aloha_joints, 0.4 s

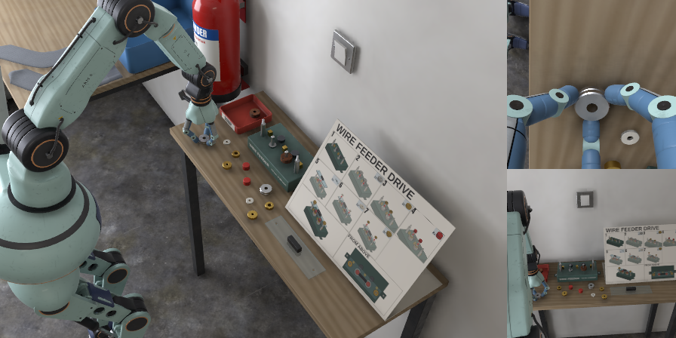R joints -13 36 108 -4 28 30, 444 106 16, 0 0 -100, 97 -24 0, 31, tips 0 -23 147, 20 12 147, -21 12 147. Torso joints 269. Base. Camera -75 -1178 1361, 32 60 -73, 88 -47 1
[-0.222, 0.633, 1.883, -0.077, 0.488, 0.531, 0.21, 0.000, -0.023, 0.147, 0.020, 0.012, 0.147, -0.021, 0.012, 0.147, 0.269, 0.000, 0.000, 0.000]

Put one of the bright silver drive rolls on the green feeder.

[-0.223, 0.620, 1.886, -0.076, 0.498, 0.529, 0.09, 0.000, -0.009, 0.141, 0.004, 0.002, 0.138, -0.006, 0.004, 0.139, 0.269, 0.000, 0.000, 0.000]
